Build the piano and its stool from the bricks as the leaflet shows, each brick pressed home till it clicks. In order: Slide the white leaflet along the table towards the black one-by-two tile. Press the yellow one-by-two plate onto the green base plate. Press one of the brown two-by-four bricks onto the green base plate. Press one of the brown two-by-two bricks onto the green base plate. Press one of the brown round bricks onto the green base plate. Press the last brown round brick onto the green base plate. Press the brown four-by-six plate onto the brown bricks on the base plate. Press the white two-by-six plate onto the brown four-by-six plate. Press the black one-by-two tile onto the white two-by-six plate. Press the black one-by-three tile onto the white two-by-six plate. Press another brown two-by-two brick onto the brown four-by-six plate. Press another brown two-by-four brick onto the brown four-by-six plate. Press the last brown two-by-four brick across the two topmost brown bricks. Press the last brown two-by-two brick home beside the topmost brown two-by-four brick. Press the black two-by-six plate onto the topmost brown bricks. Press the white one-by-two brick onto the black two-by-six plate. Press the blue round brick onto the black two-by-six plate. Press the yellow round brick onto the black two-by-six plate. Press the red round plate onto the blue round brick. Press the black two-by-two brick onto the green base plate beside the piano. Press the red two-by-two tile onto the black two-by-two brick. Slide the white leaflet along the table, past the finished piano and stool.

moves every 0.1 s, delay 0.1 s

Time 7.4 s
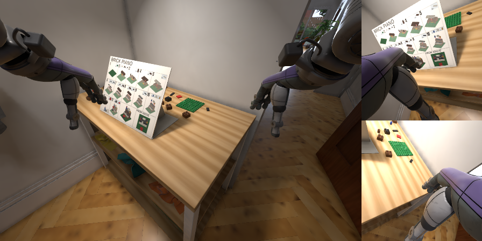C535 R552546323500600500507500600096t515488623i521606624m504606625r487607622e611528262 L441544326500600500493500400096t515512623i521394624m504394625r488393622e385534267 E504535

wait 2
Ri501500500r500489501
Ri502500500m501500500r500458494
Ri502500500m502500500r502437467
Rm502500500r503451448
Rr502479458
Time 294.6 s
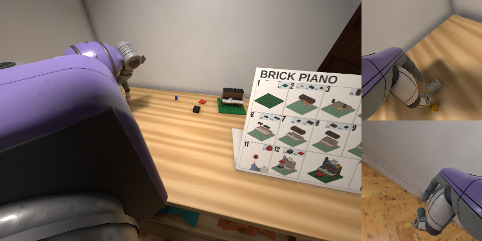C540 R631516165500600500598500482007t517531607i518563608m506544574r490540566e546486127 L432582388503600501596498471016t515475624i515431625m506457574r490460566e410533320 E560540

L497504501
hold
L500500500
hold
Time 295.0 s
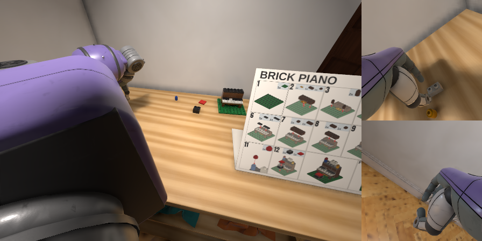C540 R631516165500600500598500482007t517531607i518563608m506544574r490540566e546486127 L430585389500600500598500480016t515475624i515431625m506457574r490460566e412533322 E560540

hold
L500508505
L499516510
L499517508
L500514503
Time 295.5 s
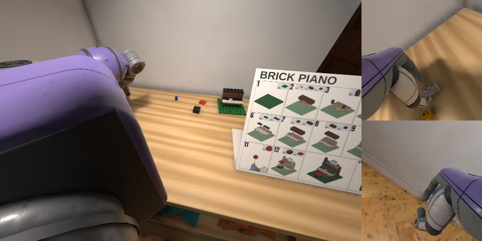C540 R631516165500600500598500482007t517531607i518563608m506544574r490540566e546486127 L430588391500600500598500480016t515475624i515431625m506457574r490460566e413533324 E560540

L500508500
hold
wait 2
Lt500495500i500505500
hold
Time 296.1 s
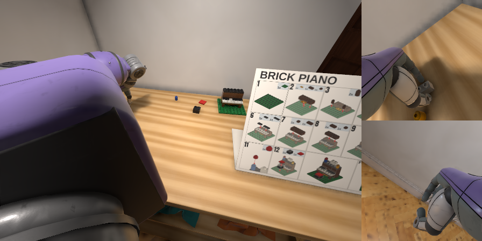C540 R631516165500600500598500482007t517531607i518563608m506544574r490540566e546486127 L430592392500600500598500480016t515475624i515431625m506457574r490460566e414534324 E560540

Lt500495500i500505500
Lt500496500i500505500
Lt500496500i500505500
Lt500496500i501505500
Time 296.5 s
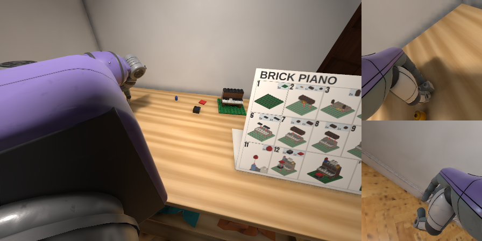C540 R631516165500600500598500482007t517531607i518563608m506544574r490540566e546486127 L430592392500600500598500480007t515469624i515437625m506457574r490460566e414534324 E560540

Lt500496500
Lt500494498i501507498m500500499r500500499
Lt501487495i502514494m500500497r500500497
Lt502481493i503520492
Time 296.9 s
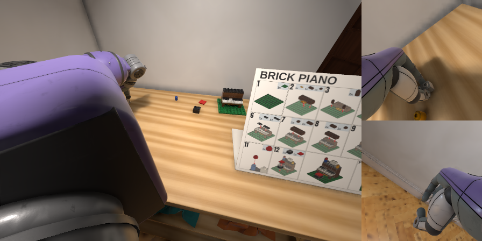C540 R631516165500600500598500482007t517531607i518563608m506544574r490540566e546486127 L430592392500600500598500480004t515467625i516440626m506457574r490460566e414534324 E560540

L504494500t502481493i503518493m500500497r500500497
L511482499500502501500t502481493m500500497r500500497
L524476500500505501500m500500497
L538479503500508500500i503518493m500500497r500500497
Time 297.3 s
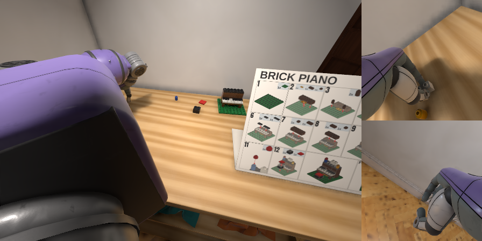C540 R631516165500600500598500482007t517531607i518563608m506544574r490540566e546486127 L432588392500600500598500479002t515466624i516442625m507456570r490460562e414534325 E560540

L547485505500511500500
L551488505500514500500m500500497r500499497
L554489505500516500500
L553490505500517500500m500500497r500499498
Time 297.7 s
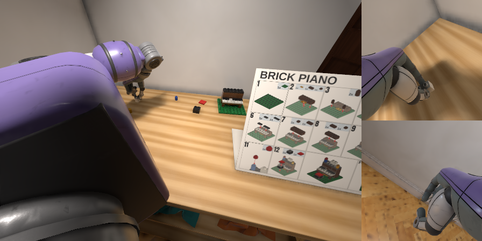C540 R631516165500600500598500482007t517531607i518563608m506544574r490540566e546486127 L451581393499600500593501463002t515466624i516441625m507456567r490459559e422533331 E560540

L551491505500518500500
L552490505500519500500m500499498r500499499
L553490505500520500500
L553490505500521499500
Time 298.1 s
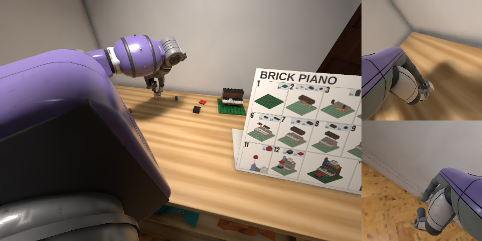C540 R631516165500600500598500482007t517531607i518563608m506544574r490540566e546486127 L474576396499600500579501439002t515466624i516441625m507456564r490458557e433531338 E560540

L553489505500522499500
Re500500500 L553489505500522500500e528496510
L552490505500521500500e528498508
L552491505500521499500
